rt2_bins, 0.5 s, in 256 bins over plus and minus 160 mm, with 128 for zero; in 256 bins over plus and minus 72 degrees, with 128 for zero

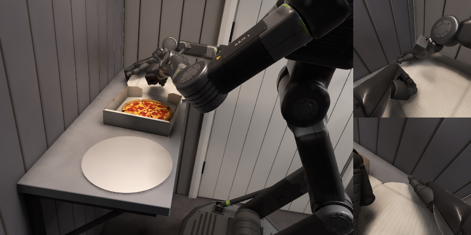R 582 -213 801, 7 24 -97, 95 27 14, 0, tips 65 96 80, 23 81 105, 5 84 111, -13 78 106, -32 69 91. L 462 -167 848, -5 -55 -83, -96 27 -12, 0, tips 15 -40 125, 17 -53 126, 6 -44 74, -10 -41 66, -21 -39 59. Base. Camera 161 826 1248, 19 -86 -47, -96 -27 12

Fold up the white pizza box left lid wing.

0 121 127 128 128 128 128 255 128 128 128 129 128 127 128 128 128 128 128 128 128 128 128 128 129 100 128 128 128 255 129 125 126 129 132 127 128 128 124 128 127 125 128 128 125 128 128 128
